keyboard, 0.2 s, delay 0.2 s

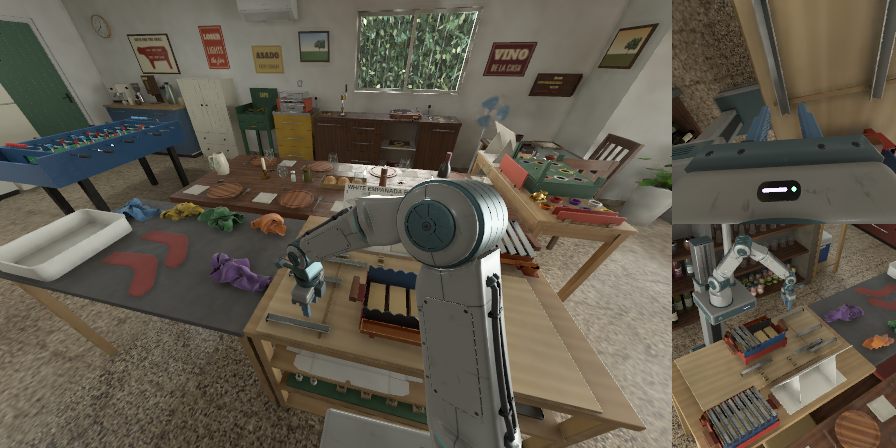R -77 595 398, -1 100 -1, 34 1 94, 39. Base. Camera 726, 0 59 81, 100 0 0

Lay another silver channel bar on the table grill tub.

> a4 f13 q1
